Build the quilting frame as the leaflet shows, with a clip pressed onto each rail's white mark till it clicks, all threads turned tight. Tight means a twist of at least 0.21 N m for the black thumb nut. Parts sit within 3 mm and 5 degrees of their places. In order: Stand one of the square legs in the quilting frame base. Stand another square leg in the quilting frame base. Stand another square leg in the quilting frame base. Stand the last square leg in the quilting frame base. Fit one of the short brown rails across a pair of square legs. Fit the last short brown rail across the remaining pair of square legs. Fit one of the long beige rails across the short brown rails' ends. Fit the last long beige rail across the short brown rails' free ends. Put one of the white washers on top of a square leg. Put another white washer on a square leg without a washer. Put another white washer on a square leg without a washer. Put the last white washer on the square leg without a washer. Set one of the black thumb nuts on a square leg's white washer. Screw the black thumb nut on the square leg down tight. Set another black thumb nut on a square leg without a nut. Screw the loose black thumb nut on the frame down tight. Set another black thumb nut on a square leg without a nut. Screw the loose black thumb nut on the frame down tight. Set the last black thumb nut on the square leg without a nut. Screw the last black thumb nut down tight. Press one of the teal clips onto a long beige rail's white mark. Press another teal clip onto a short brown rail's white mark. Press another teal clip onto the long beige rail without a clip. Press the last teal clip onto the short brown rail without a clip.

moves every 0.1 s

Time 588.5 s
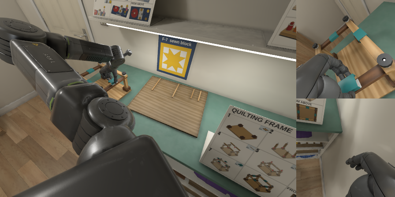C546 R607602178476597492592525529096t515488623i521606624m504606625r487607622l472604602e560559105 L446613400500600499579499439028t515475624i524433626m506432625r490457556l478458551e418531332 E562546

hold
hold
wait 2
L502499500
hold
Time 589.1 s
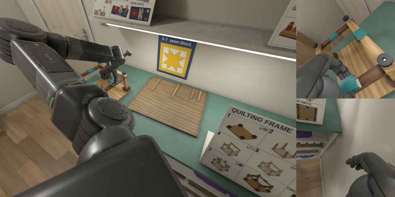C546 R607602178476597492592525529096t515488623i521606624m504606625r487607622l472604602e560559105 L446613400500600500579500439028t515475624i524433626m506432625r490457556l478458551e418531332 E562546

L503499500
hold
hold
hold
L501502500503499498500
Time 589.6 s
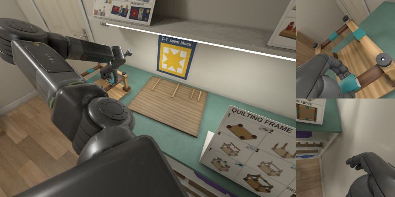C546 R607602178476597492592525529096t515488623i521606624m504606625r487607622l472604602e560559105 L447613400500600500579500439028t515475624i524433626m506432625r490457556l478458551e418531332 E562546

L501505500505497496500
L501506500
L501507500
L502506500
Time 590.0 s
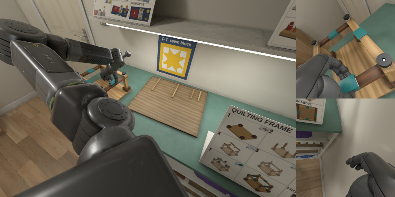C546 R607602178476597493592525529096t515488623i521606624m504606625r487607622l472604602e560559106 L447616400504600504581499441028t516475624i524433626m506432625r490457556l478458551e418531332 E562546

L502505500
L501502500
Lt501484496m499506498
hold
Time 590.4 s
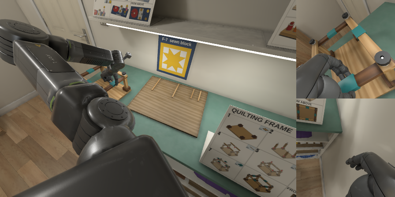C546 R607602178476597492592526529096t515488623i521606624m504606625r487607622l472604602e560559105 L447617400504600504581499441028t516475624i524433626m506432625r490457556l478458551e418532332 E562546

hold
hold
L501500500t501481495i499511497m500507498
L500502500501500499500t502471490i498516495m500512495r500500501
L500504500t503469489i498517495m500513495
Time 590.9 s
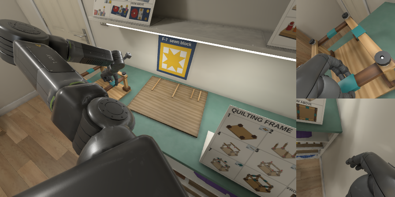C546 R607602178476597492592526529096t515488623i521606624m504606625r487607622l472604602e560559105 L447618400504600504581499441027t515475624i524433626m506432625r490457556l478458551e418532332 E562546

L501504500501501499500t503468489i498518495m500513495
L501506500i498518494
L501508500
L501510500
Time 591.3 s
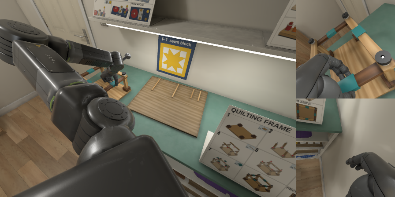C546 R607603179476597493592525529096t515488623i521606624m504606625r487607622l472604602e559559106 L446618400505600506580499441027t516475624i524434626m507433624r490457556l478458551e418532333 E562546

L501512501
L501513501
L501513500
L501513500
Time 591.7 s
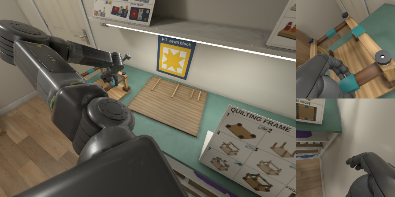C546 R607603179475597493592526529096t515488623i521606624m504606625r487607622l472604602e559559107 L446619401505600506581500441026t516475624i524434625m507433624r490457556l478458551e418532333 E562546

hold
hold
L501509500
L501505500
L501501500
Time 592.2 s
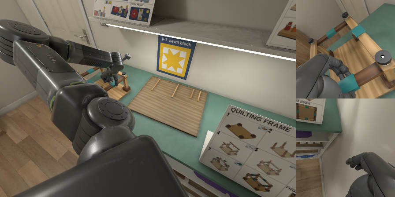C546 R607603179476597493592526529096t515488623i521606624m504606625r487607622l472604602e559559107 L446619401505600506581499441026t516475625i524434625m507433624r490457556l478458551e418532333 E562546

L501498500
L501495500
L501494500
L502494500
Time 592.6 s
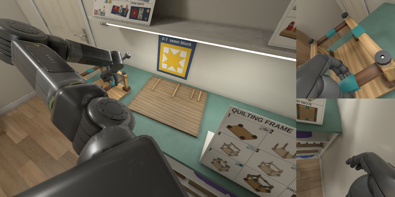C546 R607602178476597492592525529096t515488623i521606624m504606625r487607622l472604602e560559105 L447618400505600505580499440027t516476625i524434625m507433624r490457556l478458551e418531331 E562546

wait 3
L502497499
L502499499
L502500499
L502501500
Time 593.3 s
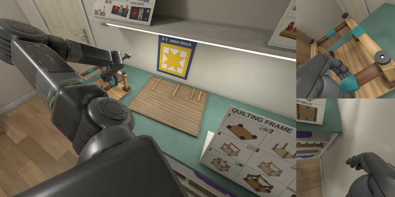C546 R607602178476597493592525529096t515488623i521606624m504606625r487607622l472604602e560559105 L447618400505600505580499441027t516475625i524434625m507433624r490457556l478458551e418531331 E562546

L502502500t503468488m499513494r500500499
hold
L501500500
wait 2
Lt501483496i498509498m500507498
Lt499500500i500501500m500501500
Lt500501500i500499500m500499500
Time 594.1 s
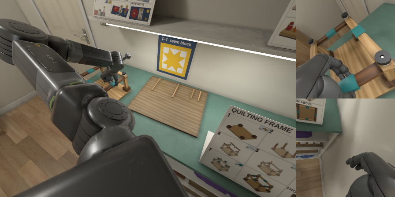C546 R607602178476597492592526529096t515488623i521606624m504606625r487607622l472604602e560559106 L447618400505600505580499440028t515476625i524433626m506433624r490457556l478458551e418531332 E562546

Lt500501500i500498500m500498500
Lt500501500i500498500m500498500
Lt500502500i500497500m500497500
Lt500507499i500492499m500492500r500501504l500502503
Lt500505499l500501503
